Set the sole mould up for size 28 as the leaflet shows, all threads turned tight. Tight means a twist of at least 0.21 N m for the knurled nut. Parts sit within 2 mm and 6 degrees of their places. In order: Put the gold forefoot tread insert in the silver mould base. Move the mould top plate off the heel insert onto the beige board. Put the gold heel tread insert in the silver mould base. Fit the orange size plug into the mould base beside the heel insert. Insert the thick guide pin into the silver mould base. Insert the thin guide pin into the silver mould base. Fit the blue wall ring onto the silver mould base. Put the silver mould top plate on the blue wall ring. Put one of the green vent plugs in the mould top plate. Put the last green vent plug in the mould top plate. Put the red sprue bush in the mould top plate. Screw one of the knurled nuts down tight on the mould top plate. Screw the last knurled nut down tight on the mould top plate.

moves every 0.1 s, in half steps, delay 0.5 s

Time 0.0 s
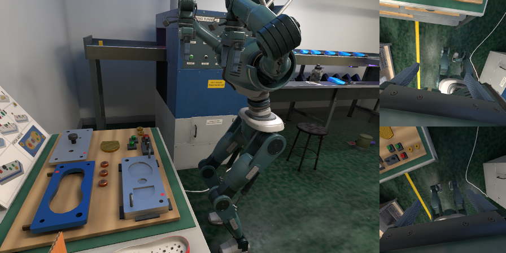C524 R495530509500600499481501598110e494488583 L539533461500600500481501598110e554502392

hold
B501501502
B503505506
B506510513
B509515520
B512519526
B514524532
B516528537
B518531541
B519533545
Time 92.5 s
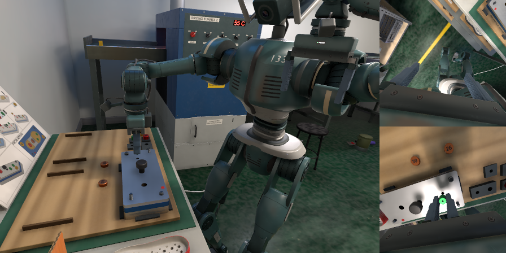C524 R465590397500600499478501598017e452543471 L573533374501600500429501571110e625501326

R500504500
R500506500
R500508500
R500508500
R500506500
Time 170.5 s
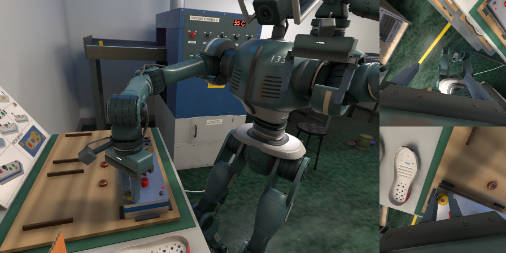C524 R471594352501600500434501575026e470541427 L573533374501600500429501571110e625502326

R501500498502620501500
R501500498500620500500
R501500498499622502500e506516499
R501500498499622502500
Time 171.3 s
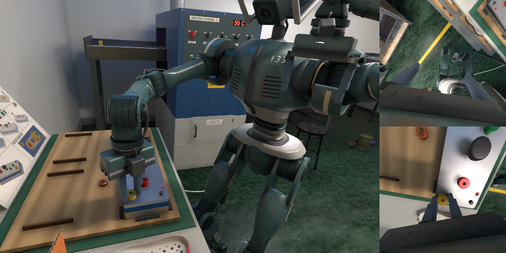C524 R471594352500600500587500549026e472545427 L573532374501600500429501571110e625501326

R501500498500622503500
R501500498502622501500
R501500498502622501500e512518497
R501500498502620501500
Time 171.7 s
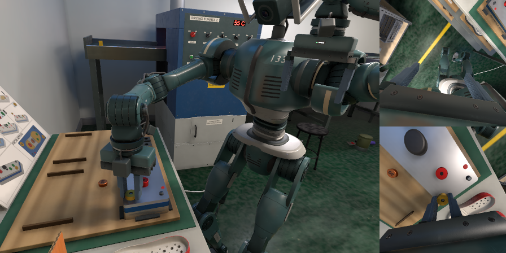C524 R471594352501600500593499462026e473548427 L573533374501600500429501571110e625501325

R501500498502620501500
R500500500502620501500
R500500500502622501500
R500500500502622501500
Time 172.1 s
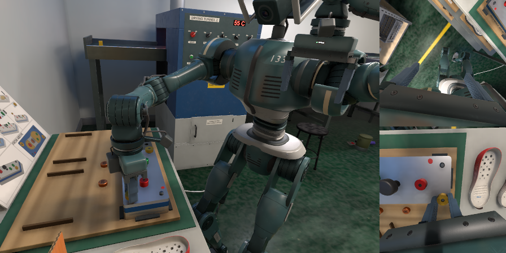C524 R471594352501600500528499404026e474551427 L573533374501600500429501571110e625501326

R501500498502612501500
R500500500502570501500
R500500500500528500500
hold
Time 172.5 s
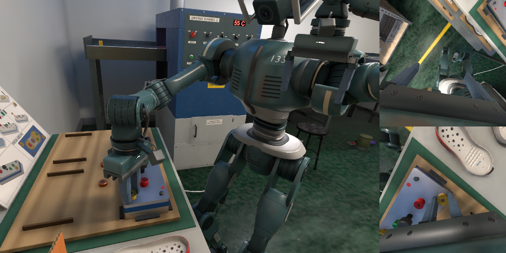C524 R471594352501600499444500417026e476553426 L573532374501600500429501571110e625501326

hold
R502500501500450500511
R502500501500400500500e494492501
R500500500500380500500
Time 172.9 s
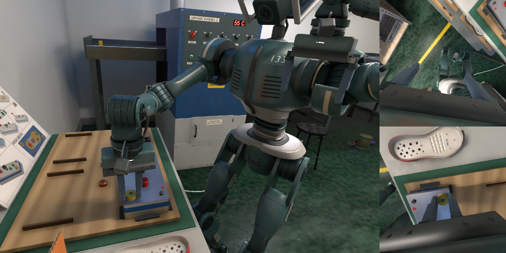C524 R471594352501600499405500468026e477555426 L573532374501600500429501571110e625501326

R498500499500380500500
R498500499500378500500
R500500500501380498500
R500500500500378497500
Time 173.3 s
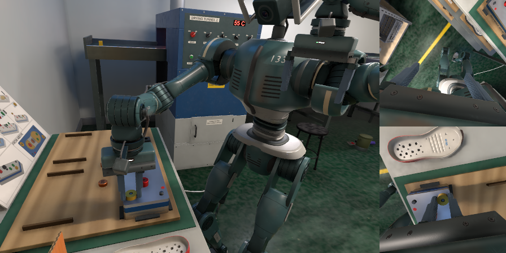C524 R471594352500600500415500447035e477554426 L573533374501600500429501571110e625501325

R499500502498380499500
R499500502498378499500
R500500500500378500500e496494502
R500500500500380500500
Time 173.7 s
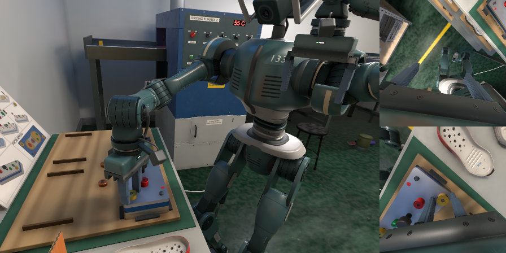C524 R471594352500600500488500401037e475551426 L573533374501600500429501571110e625501325

R501500498500380500500
R500498500500380500500
R500500500501378498500
R500500500500378497500
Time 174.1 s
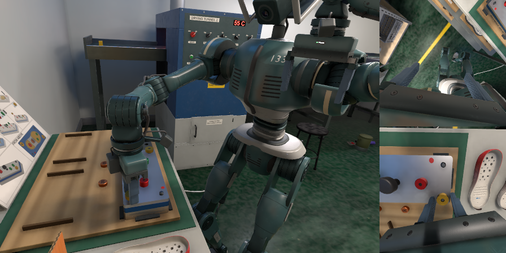C524 R471594352501600500570499428037e473548427 L573533374501600500429501571110e625501326

R500500500500380497500
R500500500500380500500
R498500499500378500500
R500500500500378497500e498496503
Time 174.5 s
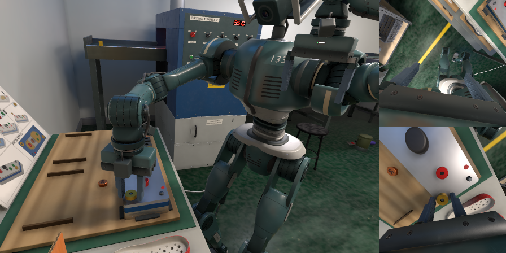C524 R471594352500600500600500509037e472545427 L573532374501600500429501571110e625502326

R499500502500378497500
R500500500500380500500
R500500500500380500500
R500500500500380500500
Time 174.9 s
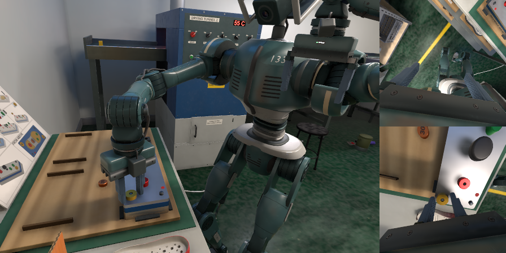C524 R471594352500600500556500583037e471543427 L573533374501600500429501571110e625502326

R500500500498380499500
R500500500500378497500
R500500500501394498478
R501500498500478500500
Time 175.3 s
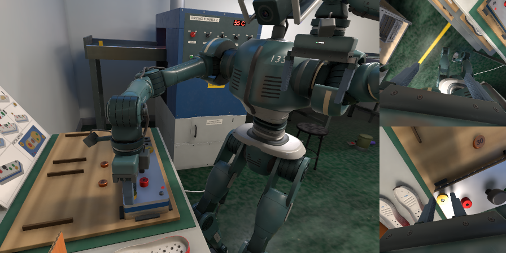C524 R471594352500600500470500595037e471542427 L573533374501600500429501571110e625502326

R501500498499568502500e502510497
R500500500500612500500
R502500501502620501500
R502500501502622501500
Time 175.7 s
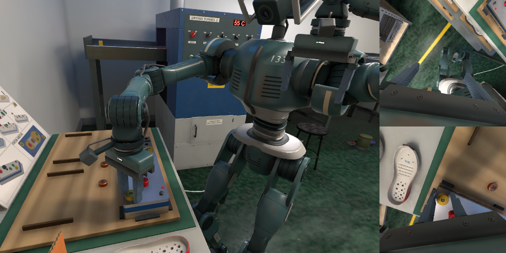C524 R471594352501600500407501537037e470540428 L573533374501600500429501571110e625502326

R502500501500622500500
R503500500500620500500
R503500500500620500500
R503500500502620501500e506514502
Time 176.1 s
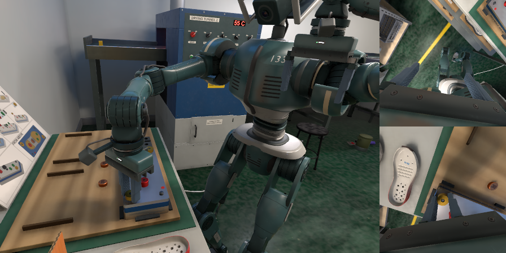C524 R471594352501600499434501575026e471541427 L573532374501600500429501571110e625501326

R503500500502622501500
R501500498502622501500
R501500498500622500500
R501500498499622502500
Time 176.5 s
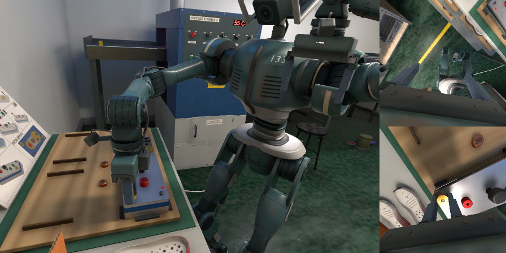C524 R471594352500600499517500599026e471543428 L573533374501600500429501571110e625501326

R501500498500622503500
R501500498500620503500
R501500498500622503500e508514496
R501500498500622503500
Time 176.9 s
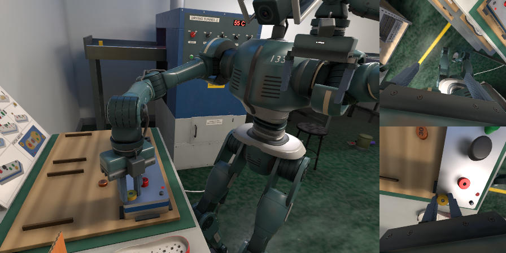C524 R471594352500600500587500549026e472545427 L573532374501600500429501571110e625501326

R501500498500620503500
R501500498500620503500
R501500498502620501500
R501500498502622501500e512516497
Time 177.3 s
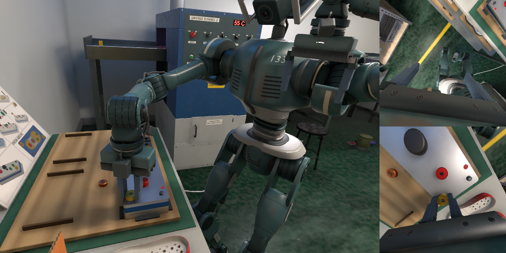C524 R471594352501600500593499462026e473548427 L573532374501600500429501571110e625501326

R500500500502622501500
R500500500502622501500
R500500500502622501500
R500500500502620501500
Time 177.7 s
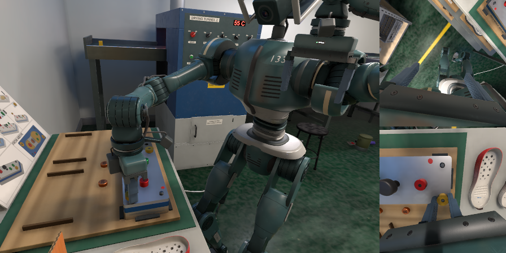C524 R471594352501600500529499404026e474550427 L573532374501600500429501571110e625501326

R500498500502612501500
R500498500502572501500
R500498500500528500500
hold
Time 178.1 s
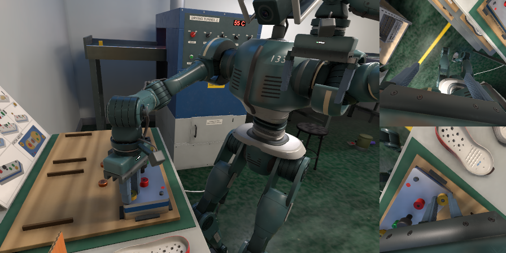C524 R471595352501600499443500418026e476553426 L573533374501600500429501571110e625501326

hold
hold
hold
hold
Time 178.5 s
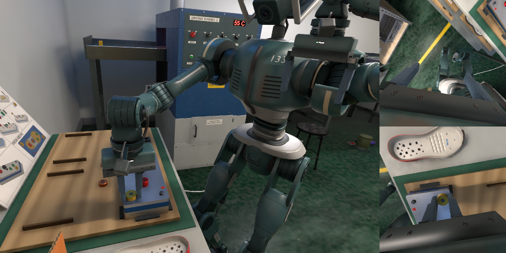C524 R471595352501600499405500468026e477555426 L573533374501600500429501571110e625501325

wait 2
R502496501500450500511
R502496501500400500500e494492501
R500498500500380500500
R500502500500380500500
R500500500501380498500
R500500500501380498500
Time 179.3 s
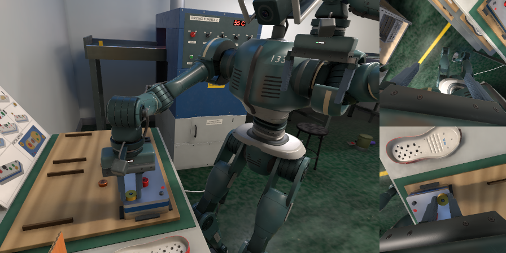C524 R471595352500600500410500457026e477554426 L573533374501600500429501571110e625501326

R500500500498378499500
R499500502498378499500
R500500500498380499500
R500500500501380498500
